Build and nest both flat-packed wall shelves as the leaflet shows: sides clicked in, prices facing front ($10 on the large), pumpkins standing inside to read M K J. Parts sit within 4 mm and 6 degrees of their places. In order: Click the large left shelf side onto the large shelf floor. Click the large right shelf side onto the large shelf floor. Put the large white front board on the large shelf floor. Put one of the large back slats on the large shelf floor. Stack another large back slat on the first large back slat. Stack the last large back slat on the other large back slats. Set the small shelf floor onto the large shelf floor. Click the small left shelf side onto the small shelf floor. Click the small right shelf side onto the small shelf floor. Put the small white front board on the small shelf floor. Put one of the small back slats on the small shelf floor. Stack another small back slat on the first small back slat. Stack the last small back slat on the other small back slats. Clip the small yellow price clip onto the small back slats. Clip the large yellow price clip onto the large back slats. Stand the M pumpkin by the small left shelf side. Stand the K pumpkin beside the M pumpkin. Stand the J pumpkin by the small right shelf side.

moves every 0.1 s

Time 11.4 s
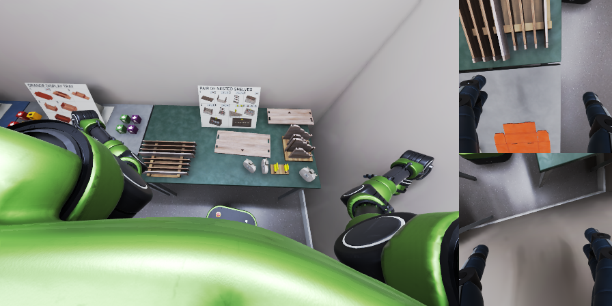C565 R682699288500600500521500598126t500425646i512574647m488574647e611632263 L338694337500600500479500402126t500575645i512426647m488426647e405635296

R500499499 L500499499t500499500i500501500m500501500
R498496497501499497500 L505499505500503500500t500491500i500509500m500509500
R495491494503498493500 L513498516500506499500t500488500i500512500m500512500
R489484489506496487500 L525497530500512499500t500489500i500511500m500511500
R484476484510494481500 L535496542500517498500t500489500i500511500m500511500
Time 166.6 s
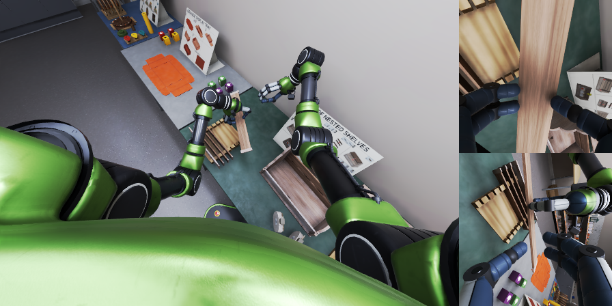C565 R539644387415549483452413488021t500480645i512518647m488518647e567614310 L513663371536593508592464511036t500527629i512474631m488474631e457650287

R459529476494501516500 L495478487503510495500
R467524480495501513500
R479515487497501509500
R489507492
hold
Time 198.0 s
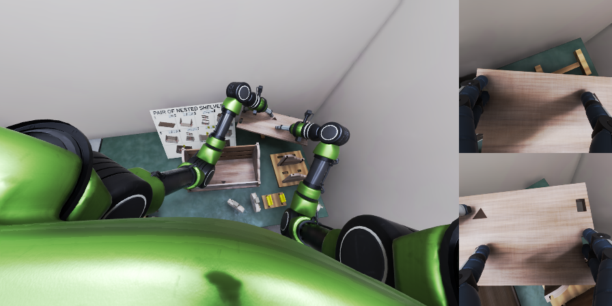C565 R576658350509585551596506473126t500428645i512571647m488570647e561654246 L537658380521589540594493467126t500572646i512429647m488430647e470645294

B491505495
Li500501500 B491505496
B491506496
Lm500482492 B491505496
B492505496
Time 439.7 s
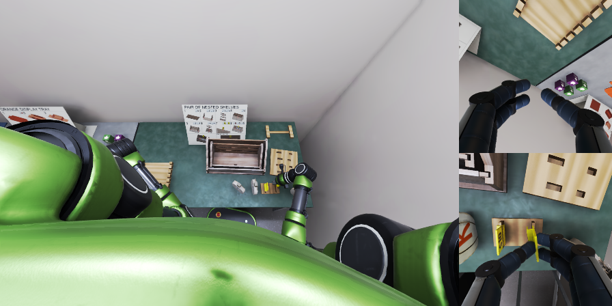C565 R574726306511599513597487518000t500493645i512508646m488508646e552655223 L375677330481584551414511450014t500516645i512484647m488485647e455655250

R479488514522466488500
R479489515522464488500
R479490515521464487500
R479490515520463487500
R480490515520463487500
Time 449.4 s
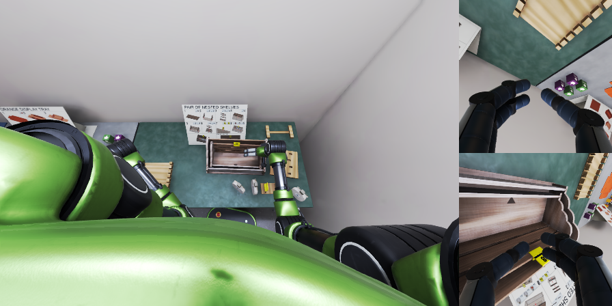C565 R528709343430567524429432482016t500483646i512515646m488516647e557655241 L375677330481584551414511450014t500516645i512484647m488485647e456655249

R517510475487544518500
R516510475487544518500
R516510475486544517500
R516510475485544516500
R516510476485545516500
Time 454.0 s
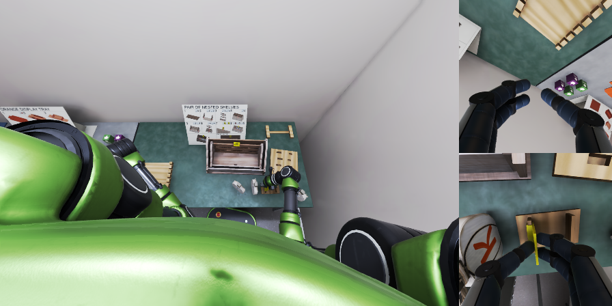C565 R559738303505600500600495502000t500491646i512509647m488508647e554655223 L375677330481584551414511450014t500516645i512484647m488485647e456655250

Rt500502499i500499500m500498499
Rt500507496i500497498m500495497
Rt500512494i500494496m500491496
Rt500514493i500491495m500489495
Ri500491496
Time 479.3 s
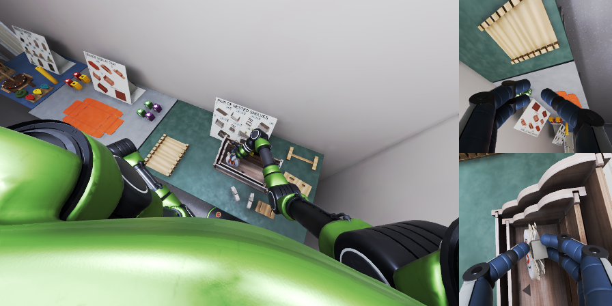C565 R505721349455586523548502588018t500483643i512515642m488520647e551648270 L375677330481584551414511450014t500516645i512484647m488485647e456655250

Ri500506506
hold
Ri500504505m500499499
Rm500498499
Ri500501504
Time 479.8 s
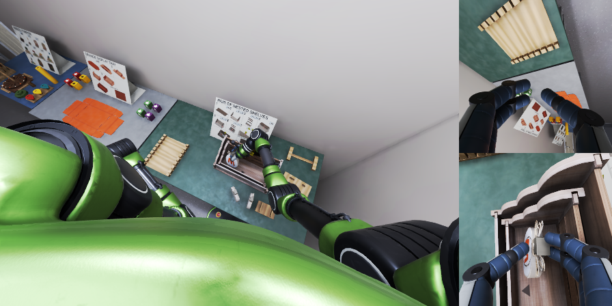C565 R505721349455586523548502588022t500483643i512521646m488522647e551648270 L375677330481584551414511450014t500516645i512484647m488485647e456655250

Ri500499503m500496499
Rm500496498
Ri500496502m500495498
R500506492i500495501
R500495492i500495501
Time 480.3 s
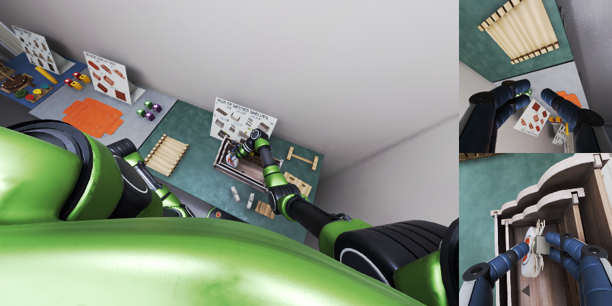C565 R505721349455586523548501588021t500483643i512521647m488521646e551648270 L375677330481584551414511450014t500516645i512484647m488485647e456655250

R500483492498498499500t500499500
R499472494504494498500i500497500
R499466497512488497500i500499499m500499500
R500474497522479495500t500497501i500502499m500503501
R501486496529470494500t500496501i500504499m500504501
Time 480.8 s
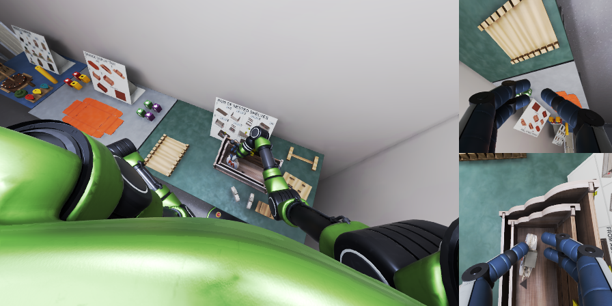C565 R505712347455585527538491592019t500482644i512517646m488519646e551650264 L375677330481584551414511450014t500516645i512484647m488485647e456655249

R501496496533464492500t500496502i500505500
R501499497534460491500
R501500498533457490500t500498501
R501500498531455489500
R501500498528453487500
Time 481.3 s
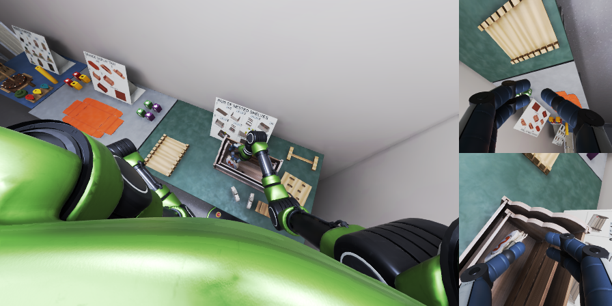C565 R505711347447576537484448584027t500477646i512521646m488522646e551652257 L375677330481584551414511450014t500516645i512484647m488485647e456655249

R501500498526452486500
R501500498523452485500
R501500498521452483500
R500499499518453482500
R500499499516453481500
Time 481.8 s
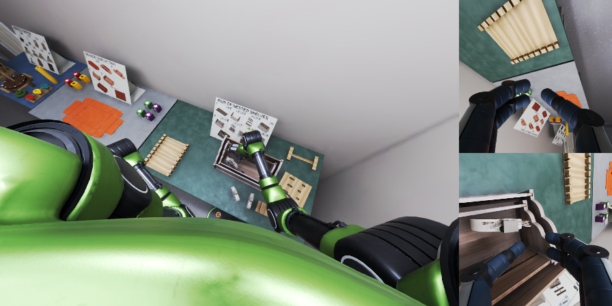C565 R505711346442578524430437534027t500477646i512521646m488522646e550652256 L375677330481584551414511450014t500516645i512484647m488485647e456655249

R499498499514454480500
R499499499512455479500
R499498500511456477500
R499499499509457476500
R498499499508458475500
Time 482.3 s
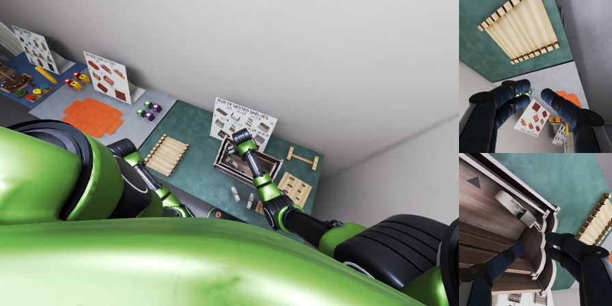C565 R505711346458591505412461473027t500477646i512521646m488522646e546651259 L375677330481584551414511450014t500516645i512484647m488485647e456655249

R498499499506461475500
R498498499505464475500
R498499499504468476500
R498499498503474480500
R499499498502481485500
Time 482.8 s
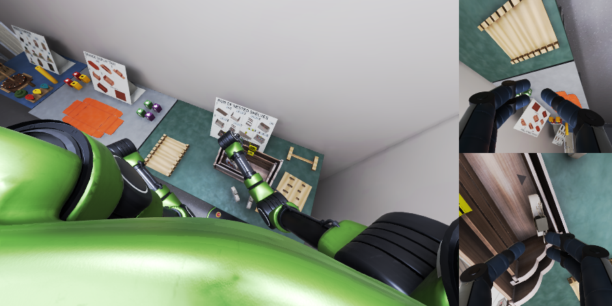C565 R505711346490599498429491430027t500477646i512521646m488522646e541650260 L375677330481584551414511450014t500516645i512484647m488485647e456655249

R500499499502488491500
hold
hold
hold
hold
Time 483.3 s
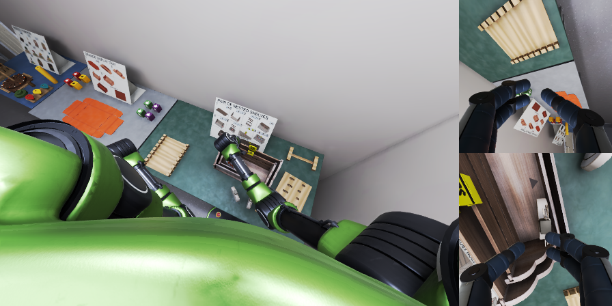C565 R505711346498600499436498423027t500477646i512521646m488522646e540650260 L375677330481584551414511450014t500516645i512484647m488485647e456655249

R500508498500501500500
R501516498
R501521498
R501521499500501500500
R501520499
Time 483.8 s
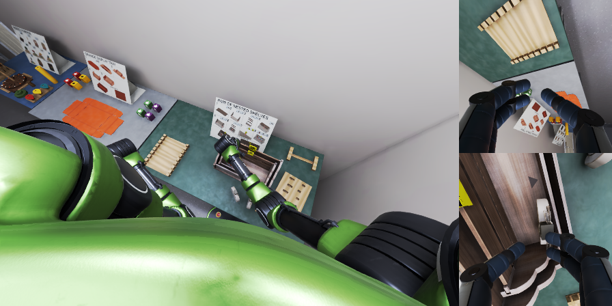C565 R505717346499600499435498424027t500477646i512520645m488522646e540650260 L375677330481584551414511450014t500516645i512484647m488485647e456655249

R501518499
R501517498t500504500i500500502m500497500
Rt500505500m500497501
Rt500505500i500504505
Rt500505500i500505506m500501503
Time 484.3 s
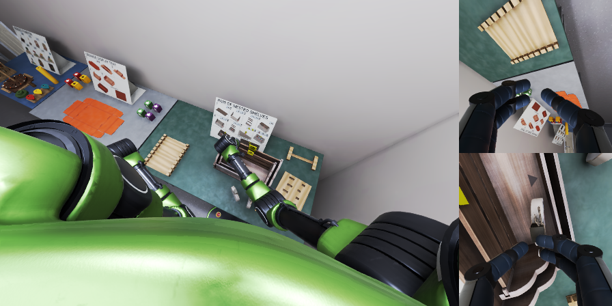C565 R504718348498600499435498424011t500482646i512508640m488512643e539649263 L375677330481584551414511450014t500516645i512484647m488485647e456655251

Rt500505500i500506506m500502503
Rt500505500i500507507m500503504
Rt500505500i500508507m500504505
Rt500500499i500508508m500505505
Rt500500499i500508507m500504505
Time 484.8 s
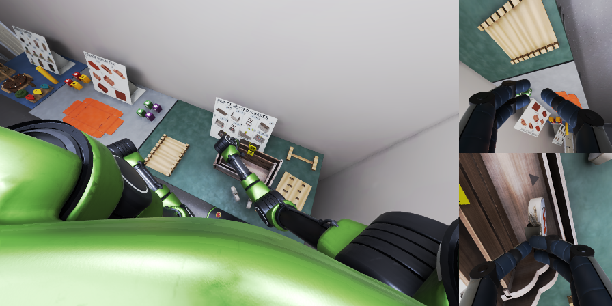C565 R505718348499600499435499424000t500486646i512500639m488504642e539649262 L375677330481584551414511450014t500516645i512484647m488485647e456655250

Ri500508507m500504505
Ri500508507m500504505
Ri500508507m500505505
R501510496i500508507m500505505
hold
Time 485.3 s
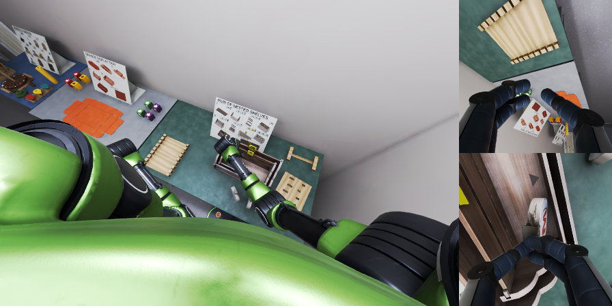C565 R505719347499600500435499424000t500485645i512495639m488497641e539649262 L375677330481584551414511450014t500516645i512484647m488485647e456655250

Rt500503499i500512507m500509505
Rt500509496i500508505m500505503
Rt500515493i500504503m500501501
Rt500516493i500503503m500500501
Ri500503503
hold
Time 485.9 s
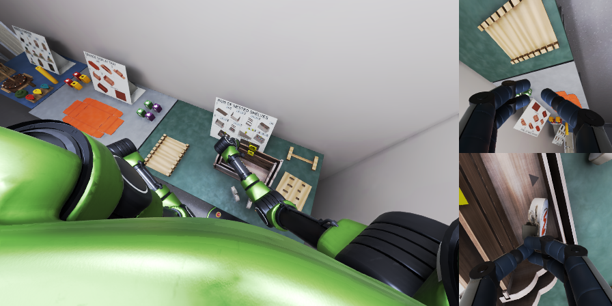C565 R505719347499600499435499424000t500490643i512494639m488496640e539649262 L375677330481584551414511450014t500516645i512484647m488485647e456655250

Rm500501502
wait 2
R500508495
R499507494
R498506493
R497505493
R497505493
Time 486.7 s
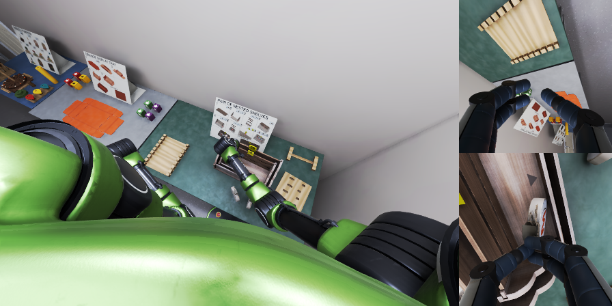C565 R504719346499600499435499424000t500490643i512495639m488496640e539650261 L375677330481584551414511450014t500516645i512484647m488485647e456655250

R496504493
R497504493i500502503
R497504493m500500501
hold
hold
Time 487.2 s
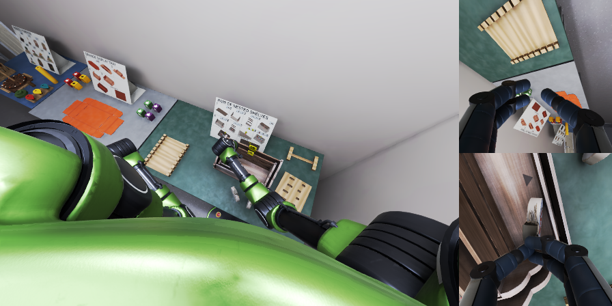C565 R502719345499600499435499424000t500491643i512495639m488496641e539650261 L375677330481584551414511450014t500516645i512484647m488485647e456655250

Rt500508497i500504504m500501502
Rt500502500i500508506m500506504
Rt500498501i500511507m500509505
hold
R501505496i500510506m500508504
R500504495m500507504
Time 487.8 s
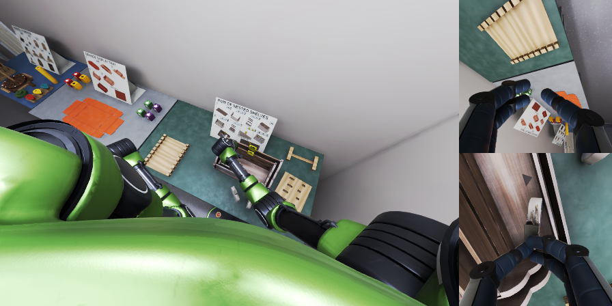C565 R502718345499600499435499424000t500488644i512497640m488498642e539650261 L375677330481584551414511450014t500516645i512484647m488485647e456655250

R499502495t500501500i500508506
R499501494
R499500494i500507505m500505503
R499500494t500506497i500502502m500500501
R500499495t500512495i500497500m500494498
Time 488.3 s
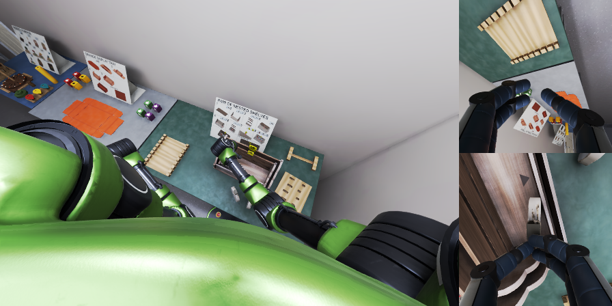C565 R501717343499600499435498424000t500490644i512500643m488502645e539650260 L375677330481584551414511450014t500516645i512484647m488485647e456655250

R501497496t500513494i500496499m500492496
R501495497t500505498i500500501m500497499
R501493498t500498501i500504502m500502501
R500493499
Ri500503502m500502501
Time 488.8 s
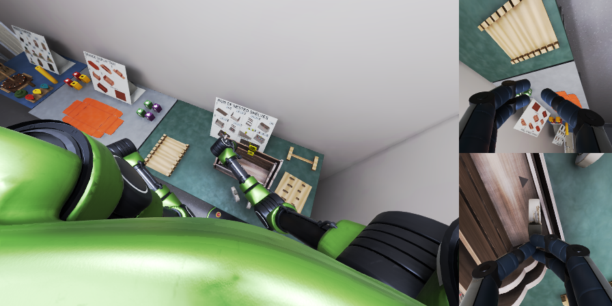C565 R501716342499600499435498424000t500491644i512502644m488502645e539650259 L375677330481584551414511450014t500516645i512484647m488485647e456655249

hold
R501499499t500504499i500497499m500498499
Rt500509496i500492497m500493497
R502498498i500493497
R503496496500502500500t500498499i500504499m500504499
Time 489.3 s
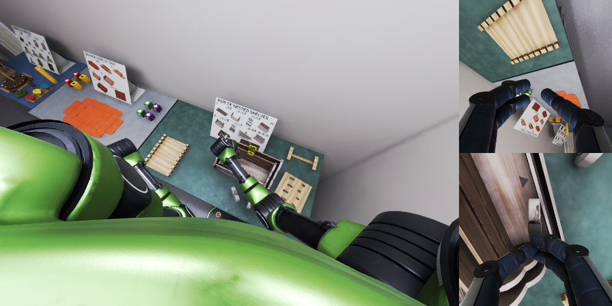C565 R501715342499600499435498424000t500494643i512501645m488501645e539650259 L375677330481584551414511450014t500516645i512484647m488485647e456655249

R505495493500504500500t500486502i500518501m500518501
R508496489500506500500t500481503i500520502m500523502
R509498489500507500500i500519502m500519502
R507499491t500491501
hold
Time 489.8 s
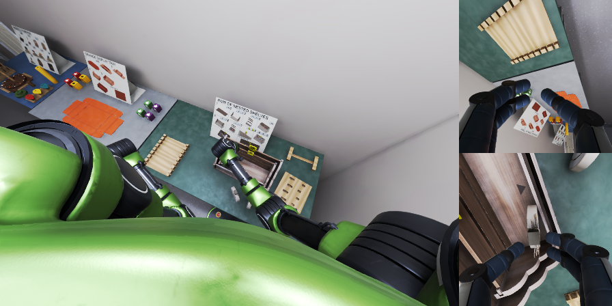C565 R503714339499600499430498429031t500475645i512523647m488523647e541651257 L375677330481584551414511450014t500516645i512484647m488485647e456655249

hold
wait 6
R502500499
hold
hold
hold
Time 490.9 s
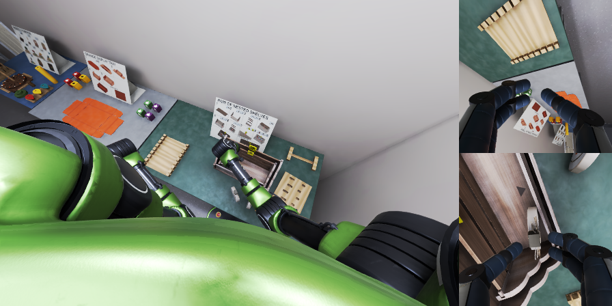C565 R504714339499600499429498429034t500474646i512525647m488525647e541651256 L375677330481584551414511450014t500516645i512484647m488485647e456655249

R501507499
R501514499
R501519499501501500500
R501519499
R500513499
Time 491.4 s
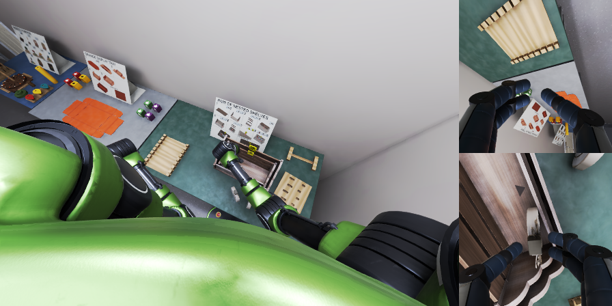C565 R504720339499600499429498430034t500474646i512525647m488525647e541651257 L375677330481584551414511450014t500516645i512484647m488485647e456655249

R501507499500500500500
hold
Rt500504500i500496500m500496500
Rt500505500i500495500m500495500
Rt500505500i500495500m500495500
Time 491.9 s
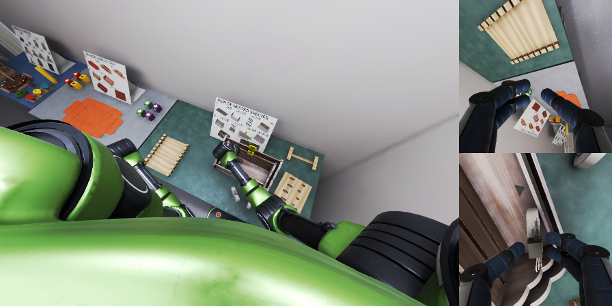C565 R504721339499600499429498430027t500477646i512522647m488521647e540651257 L375677330481584551414511450014t500516645i512484647m488485647e456655249

Rt500505500i500495500m500495500
Rt500505500i500495500m500495500
Rt500505500i500495500m500495500
Rt500505500i500495500m500495500
Rt500503500i500495500m500495500
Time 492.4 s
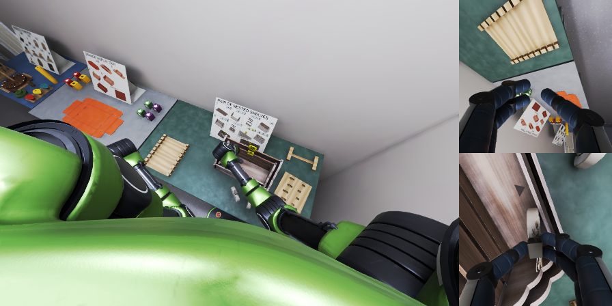C565 R504721339499600499429498430015t500483646i512515647m488515647e540651257 L375677330481584551414511450014t500516645i512484647m488485647e456655249

Rt500501500i500499500m500499500
Rt500507497i500496498m500495498
Rt500513494i500491496m500491496
Rt500517492i500488495m500487494
hold
Rt500515494i500488495
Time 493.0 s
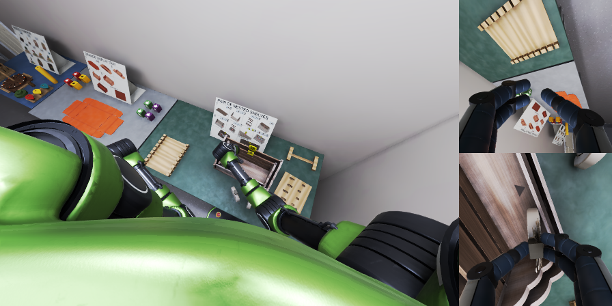C565 R504721339499600499429498430012t500485645i512515646m488515646e540651257 L375677330481584551414511450014t500516645i512484647m488485647e456655249

hold
hold
R500496500500498500500t500510497i500491497m500491497
R501493502500496500500
R501493507500492501500t500510496
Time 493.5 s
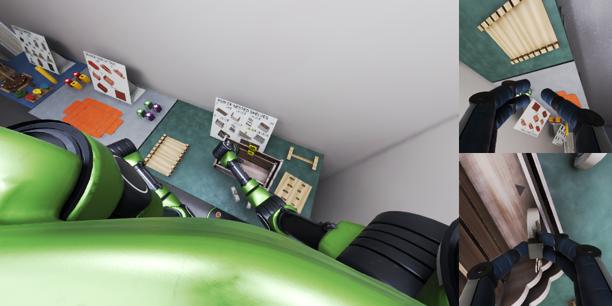C565 R504721339499600499430498429013t500485645i512515646m488515646e540651257 L375677330481584551414511450014t500516645i512484647m488485647e456655249

R502496511500488501500t500511496
R503498514499485501500
R503499515499483501500
R503499515499483501500
R502499514500484501500t500513495i500490496m500489496
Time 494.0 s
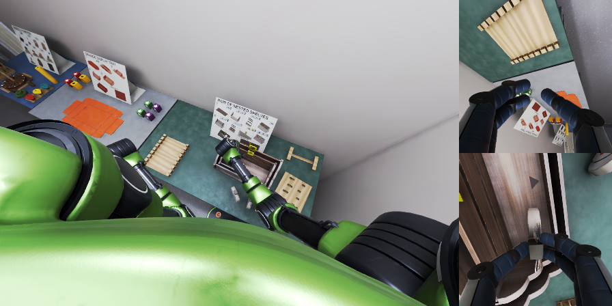C565 R504720345498600497445496416012t500485645i512514646m488515647e541650259 L375677330481584551414511450014t500516645i512484647m488485647e456655249

R502498510t500514494i500489495m500488495
R502498505501494500500t500515493i500488495m500487495
Rt500515494
hold
hold
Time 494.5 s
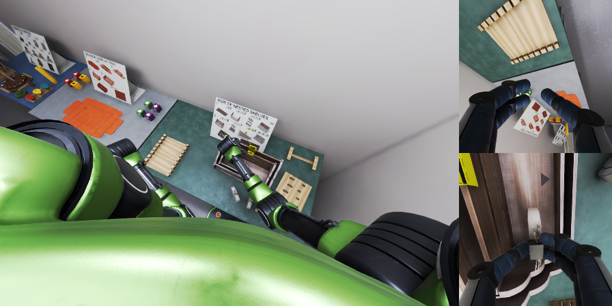C565 R505720348498600497454497411012t500485645i512514646m488514646e541650260 L375677330481584551414511450014t500516645i512484647m488485647e456655249

R501501500500497502500
R502502500500495503500
R502504500500495503500
R502505500
R501505499
